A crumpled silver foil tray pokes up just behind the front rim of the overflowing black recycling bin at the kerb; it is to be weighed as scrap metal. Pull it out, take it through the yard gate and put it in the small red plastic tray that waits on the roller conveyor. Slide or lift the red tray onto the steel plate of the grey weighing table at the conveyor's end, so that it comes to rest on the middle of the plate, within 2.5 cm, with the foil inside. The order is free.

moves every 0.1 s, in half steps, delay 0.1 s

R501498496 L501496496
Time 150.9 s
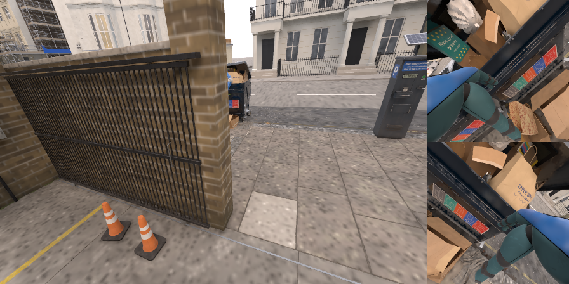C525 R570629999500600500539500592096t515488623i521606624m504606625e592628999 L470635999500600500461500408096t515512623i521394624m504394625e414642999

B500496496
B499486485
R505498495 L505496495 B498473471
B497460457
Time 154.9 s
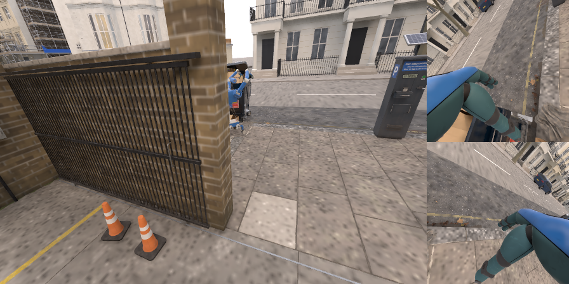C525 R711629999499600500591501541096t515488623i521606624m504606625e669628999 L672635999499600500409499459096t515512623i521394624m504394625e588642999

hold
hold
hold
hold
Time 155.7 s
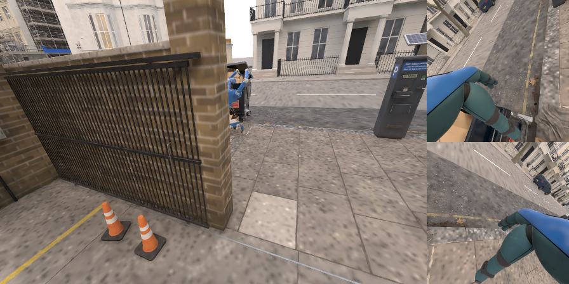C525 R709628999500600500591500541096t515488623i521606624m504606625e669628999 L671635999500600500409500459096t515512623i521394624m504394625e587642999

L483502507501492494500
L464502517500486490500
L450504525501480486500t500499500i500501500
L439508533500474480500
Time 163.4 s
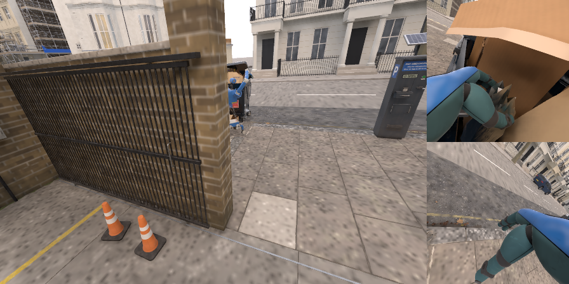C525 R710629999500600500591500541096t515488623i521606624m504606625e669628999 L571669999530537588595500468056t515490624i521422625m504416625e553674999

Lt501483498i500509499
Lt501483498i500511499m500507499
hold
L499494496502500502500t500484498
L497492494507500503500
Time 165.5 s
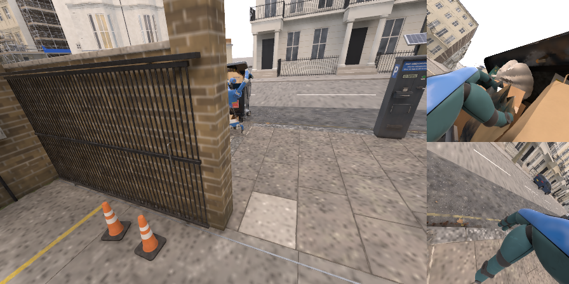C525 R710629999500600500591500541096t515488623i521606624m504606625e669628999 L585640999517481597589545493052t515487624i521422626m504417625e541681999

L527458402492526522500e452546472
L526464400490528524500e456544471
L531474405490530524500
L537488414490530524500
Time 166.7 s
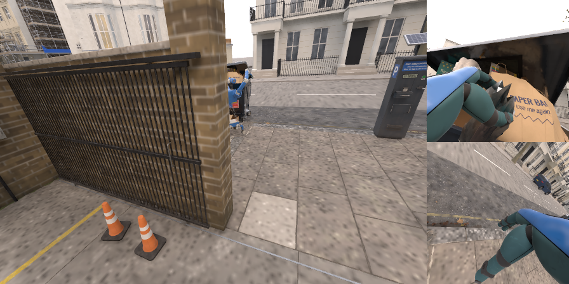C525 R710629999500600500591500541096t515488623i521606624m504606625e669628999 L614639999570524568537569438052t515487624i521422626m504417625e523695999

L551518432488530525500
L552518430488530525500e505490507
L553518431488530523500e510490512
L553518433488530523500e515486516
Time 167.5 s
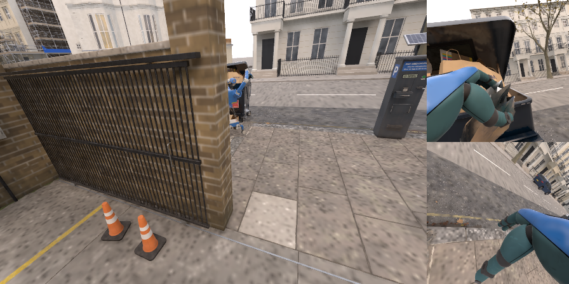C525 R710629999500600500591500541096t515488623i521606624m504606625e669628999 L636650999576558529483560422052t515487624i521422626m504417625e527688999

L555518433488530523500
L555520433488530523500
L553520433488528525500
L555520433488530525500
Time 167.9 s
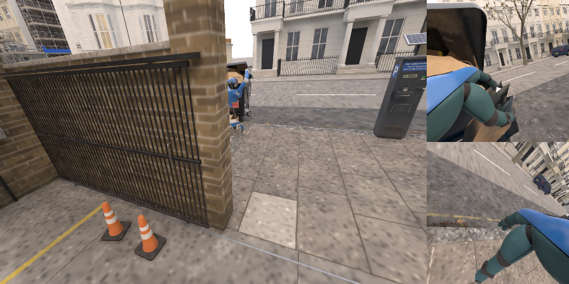C525 R710629999500600500591500541096t515488623i521606624m504606625e669628999 L646654999570571510460550423052t516487624i521422625m505418625e534681999

L555520433488530523500
L557520433488530523500
L557520433488528525500
L557520433488530525500
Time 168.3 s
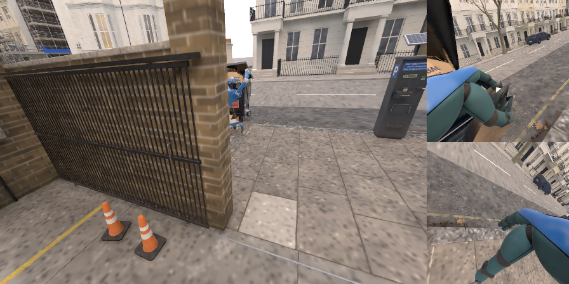C525 R710629999500600500591500541096t515488623i521606624m504606625e669628999 L657660999557582489437535430052t516487624i521422625m505418625e544673999

L557520433488530523500
L557522433488528523500
L555522433488528523500t500483498e572462507
L553520435490528522500
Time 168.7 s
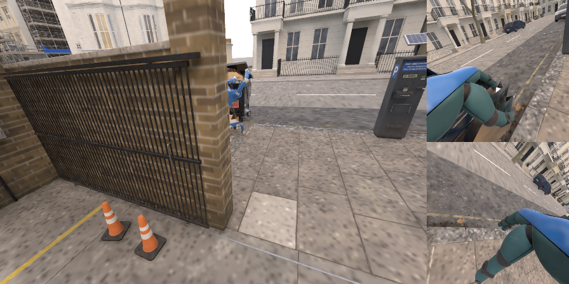C525 R710629999500600500591500541096t515488623i521606624m504606625e669628999 L669665999538588472419516443052t516487624i521422625m505418625e559666999

L545516443491524518500
L533512457494516513500
L520504474495510507500
L506500489
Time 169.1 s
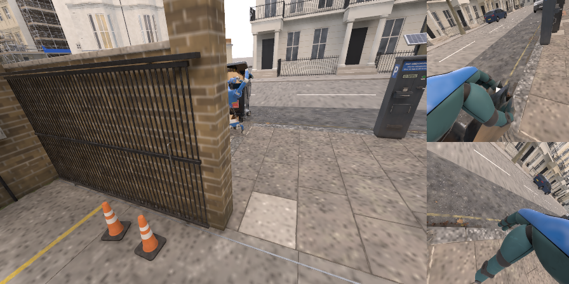C525 R710629999500600500591500541096t515488623i521606624m504606625e669628999 L678670999519590461409501458052t516487625i521422625m505418625e572660999

hold
hold
hold
hold
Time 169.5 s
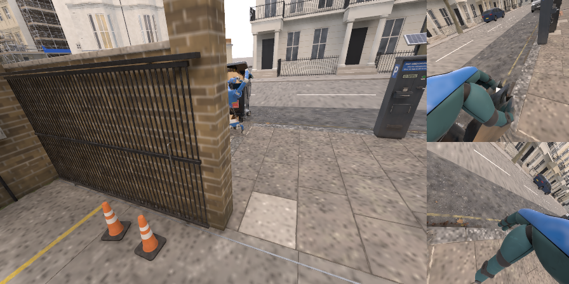C525 R710629999500600500591500541096t515488623i521606624m504606625e669628999 L679670999518590459409500459052t516487625i521422625m505418625e574659999

B500498499
B501495498
B503491496
B504487494
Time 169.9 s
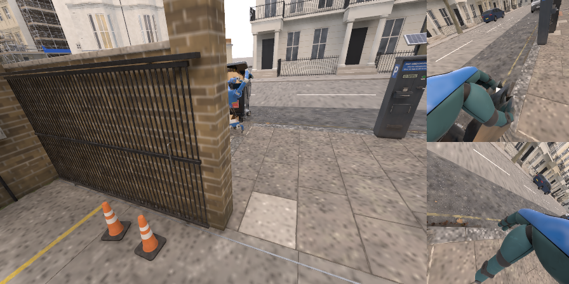C525 R710628999500600500591500541096t515488623i521606624m504606625e669628999 L680670999518589459409500459052t516487625i521422625m505418625e575659999

B505484492
B505481491
B506477490
B507474488
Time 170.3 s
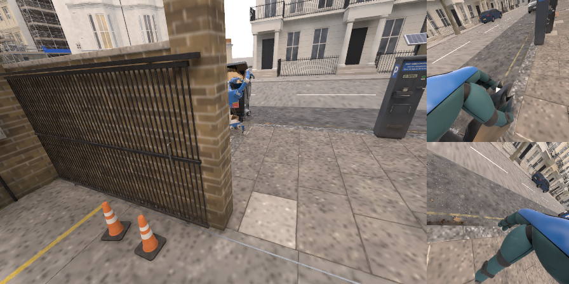C525 R716629999500600500592500538096t515488623i521606624m504606625e673628999 L688670999517590459408500462052t516487625i521422625m505418625e583659999

B508470486
B509467484
B510464483
B511461481
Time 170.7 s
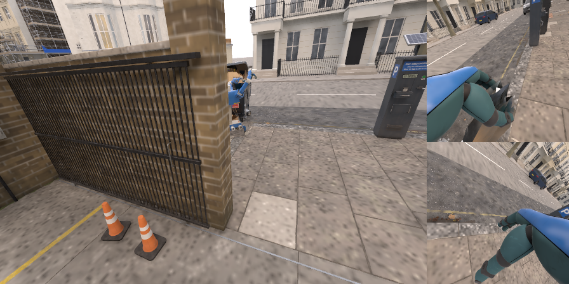C525 R725629999500600500594500534096t515488623i521606624m504606625e678628999 L700670999515590458406500466052t516487625i521422625m505418625e596659999

B512457480
B512454479
B512452477
L499496494502500500500 B513449476
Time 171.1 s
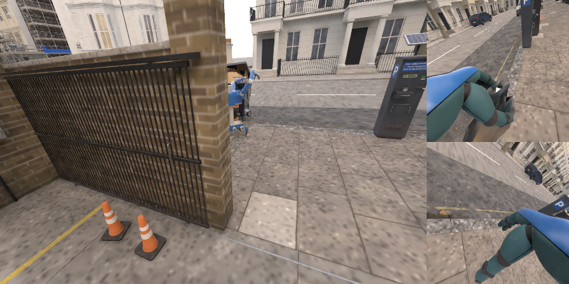C525 R737629999500600500596500528096t515488623i521606624m504606625e686628999 L717670999512590457404500472052t516487625i521422625m505418625e615659999

B514447475
B515445474
B515441472
B516439472
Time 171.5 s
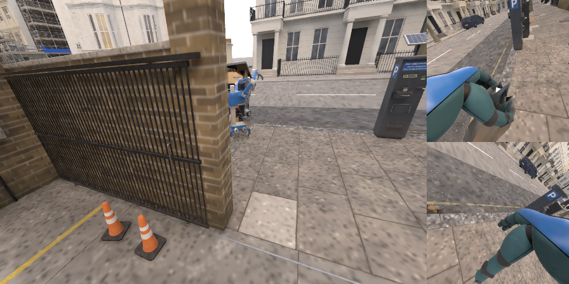C525 R748629999500600500598500521096t515488623i521606624m504606625e692628999 L733670999510590457402500479052t516487625i521422625m505418625e638659999

B516438471
B516436470
B517434469
B517433468
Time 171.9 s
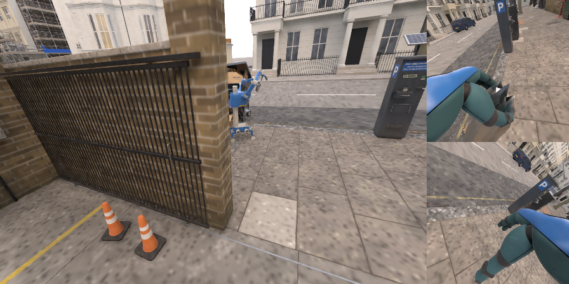C525 R760629999500600500599500511096t515488623i521606624m504606625e698628999 L753670999505590456401500489052t516487625i521422625m505418625e661659999

B517432468
B518431467
Lt499483498i500510499m499505500 B518430467
B518428466
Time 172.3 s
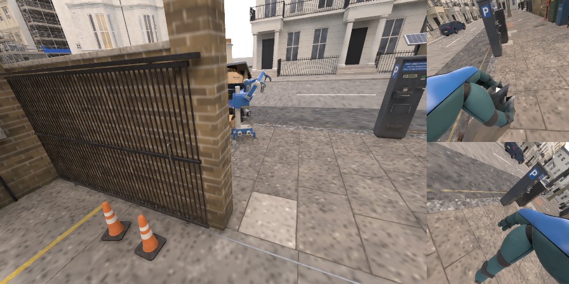C525 R769629999500600500600500501096t515488623i521606624m504606625e701628999 L770670999501590456400500499052t516487625i521422625m505418625e685659999

B518428466
B519428466
B519428466
B518428466
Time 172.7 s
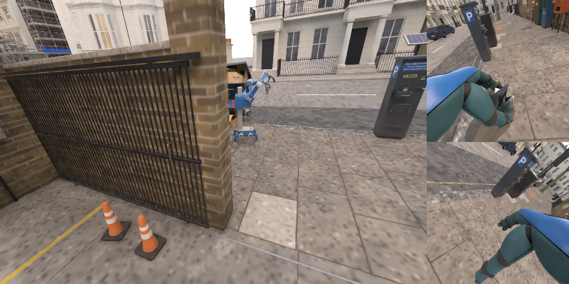C525 R772629999500600500600500491096t515488623i521606624m504606625e700628999 L782670999496590456400500509052t514486624i521422625m504417626e706659999

Lt502484498m500507499 B518428466
B518427466
B518427466
B518429467
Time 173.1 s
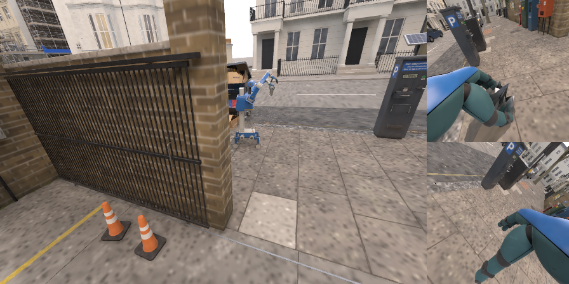C525 R772629999500600500598500480096t515488623i521606624m504606625e695628999 L789670999491590457402500520051t515486625i521422625m504417626e722659999

B518431467
B518431467
B518432468
B517434469
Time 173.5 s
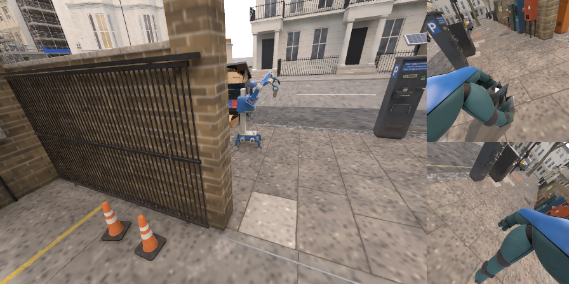C525 R766629999500600500595500470096t515488623i521606624m504606625e686628999 L792670999487590458404500529051t515486625i521422625m504417626e735659999

B516435470
B516436470
B516438471
B516441472
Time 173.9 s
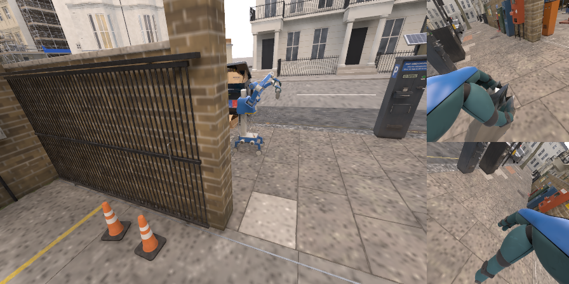C525 R757629999500600500592500462096t515488623i521606624m504606625e675628999 L790670999483590459408500538051t515486625i521422625m504417626e743659999

B515442473
B514445474
B513448476
B513451477
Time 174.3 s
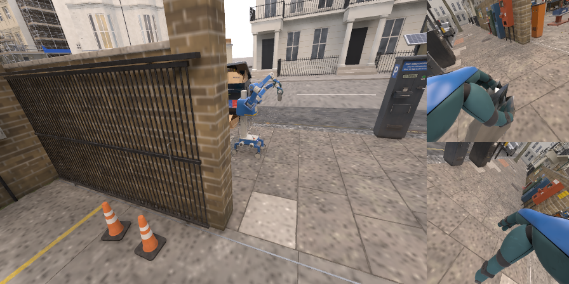C525 R748629997500600500589500455096t515488623i521606624m504606625e663628982 L786670999480590461411500545051t515486625i521422625m504417626e746659999

B513454478
B512457479
B511459480
B510462482
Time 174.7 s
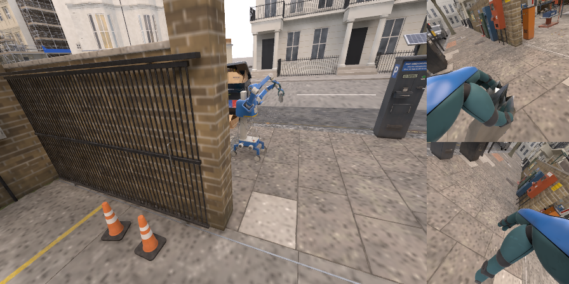C525 R736629967500600500586500448096t515488623i521606624m504606625e652628960 L779670999477590462414500552051t515486625i521422625m504417626e748659999

B509465484
B508469485
B508472487
B507475489
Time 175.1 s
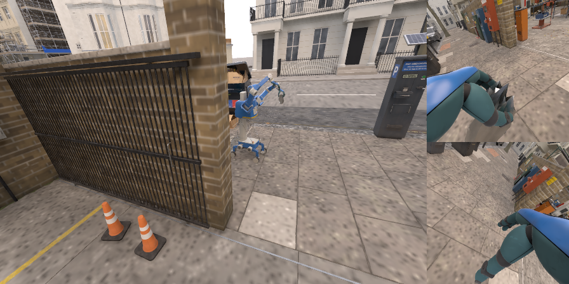C525 R726629948500600500583500444096t515488623i521606624m504606625e641628944 L772670999476590464417500556051t515486625i521422625m504417626e747659999

B506479490
B505482491
B504486493
B503489495
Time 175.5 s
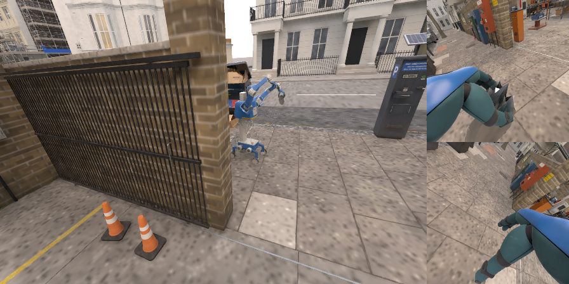C525 R720629936500600500581500442096t515488623i521606624m504606625e635628935 L769670999475590464419500558051t515486625i521422625m504417626e746659999

B502493497
B501496498
hold
hold
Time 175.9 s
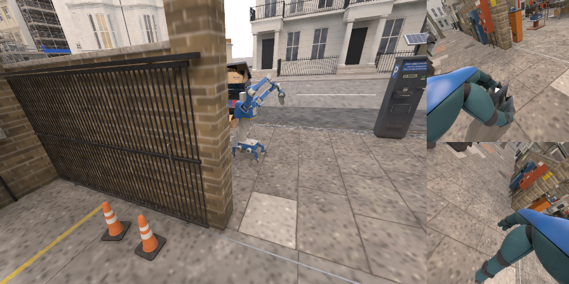C525 R718629933500600500581500441096t515488623i521606624m504606625e633628931 L767670996474590465419500559051t515486625i521422625m504417626e746659999

hold
hold
hold
hold
hold
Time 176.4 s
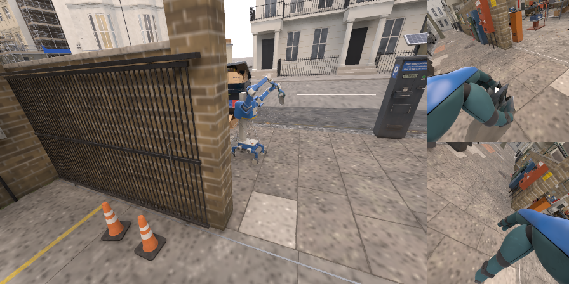C525 R719629934500600500581500441096t515488623i521606624m504606625e633628931 L768670997474590464419500559051t515486625i521422625m504417626e746659999

B502499499
B505498498
Lt500484498 B509497497
B513496496
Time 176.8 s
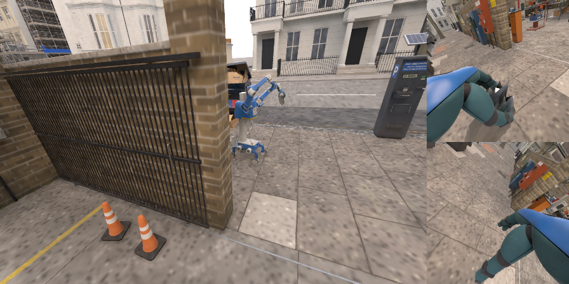C525 R719628933500600500580500441096t515488623i521606624m504606625e633628931 L768670996474590464419500559051t515486625i521422625m504417626e747659999

B516495494
B519494493
B522492492
B526491491
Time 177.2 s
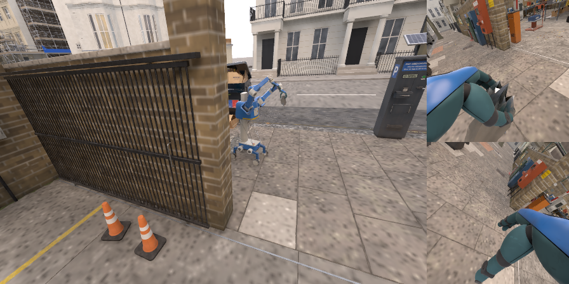C525 R722629926500600500579500439096t515488623i521606624m504606625e635628925 L772670988473590465420500561051t515486625i521422625m504417626e752659999

B529490490
B532489488
B535488487
B538487486
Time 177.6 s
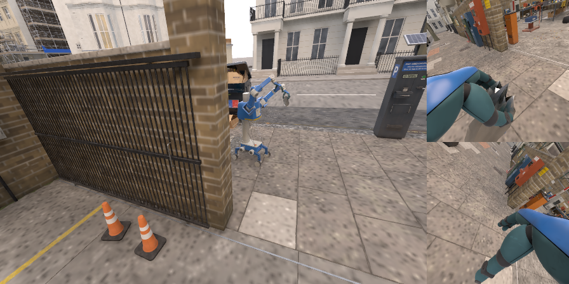C525 R726629910500600500577500436096t515488623i521606624m504606625e639628914 L778670970472590466423500563051t515486625i521422625m504417626e762659999

B541485485
B544484484
B546484483
B548483482
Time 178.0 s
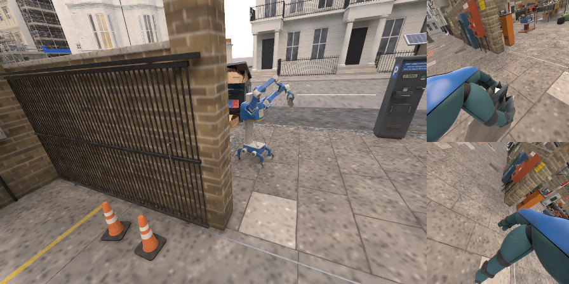C525 R731628892500600500574500433096t515488623i521606624m504606625e644628898 L785670950471590467425500567051t515486625i521422625m504417626e774659999

B551482481
B554481480
B556480480
B558479479
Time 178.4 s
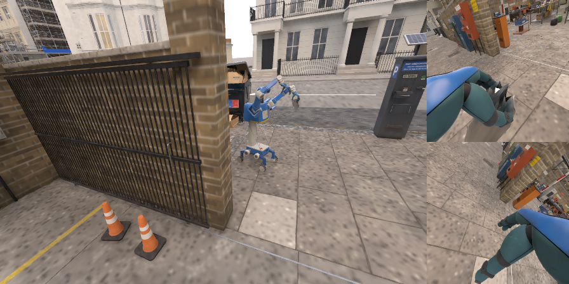C525 R736628864500600500570500428096t515488623i521606624m504606625e650628878 L795670918469590469430500571051t515486625i521422625m504417626e789659999

B559479478
B562478477
B563477477
B565477477
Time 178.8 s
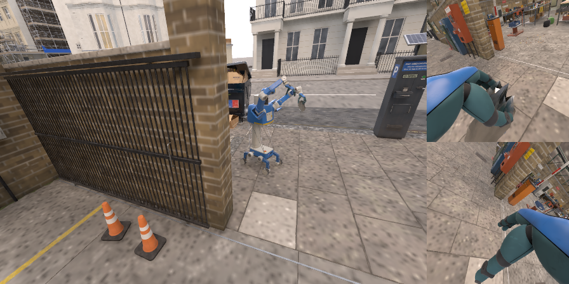C525 R740628833500600500565500424096t515488623i521606624m504606625e655628854 L802670884467590471435500576051t515486625i521422625m504417626e804659998

B566477476
B566476475
B568475475
B569475475
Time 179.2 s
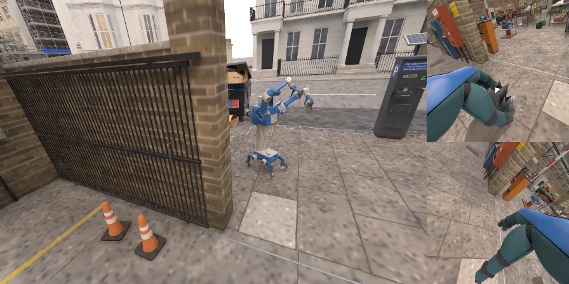C525 R742629800500600500559500419096t515488623i521606624m504606625e658628827 L807670846464590474441500581051t515486625i521422625m504417626e818659960

B570475474
B571474474
B570474474
B570475474
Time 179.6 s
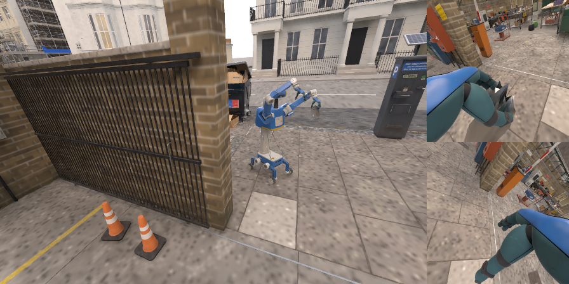C525 R741629764500600500552500415096t515488623i521606624m504606625e660628799 L810670805462590477447500585051t515486625i521422625m504417626e829659918

B570475474
B571474474
B571474474
B569475475
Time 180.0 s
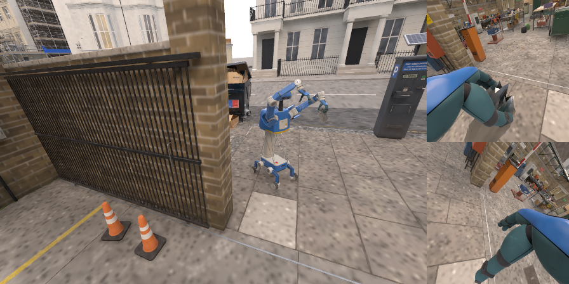C525 R737628730500600500545500411096t515488623i521606624m504606625e659628770 L809670764461590480455500589051t515486625i521422625m504417626e837659875

B568476475
B568476475
B567476475
B567476476
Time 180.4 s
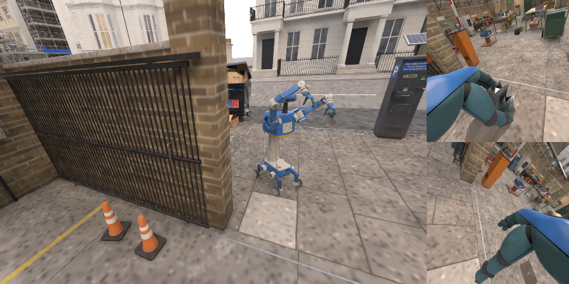C525 R730629696500600500538500408096t515488623i521606624m504606625e656628742 L805670724459590483462500592051t515486625i521422625m504417626e842659833

B564477477
B562477477
B562478477
B560479478
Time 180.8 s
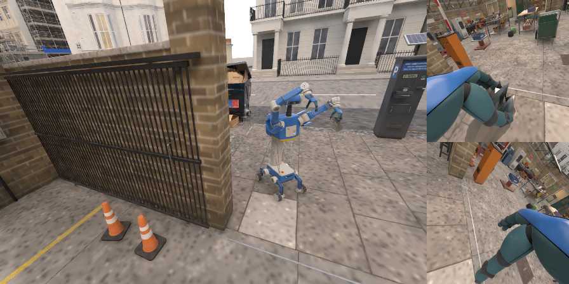C525 R722629664500600500531500405096t515488623i521606624m504606625e651628715 L799670687458590486468500595051t515486625i521422625m504417626e844659793

B557480479
B555480480
B553481480
B551482481
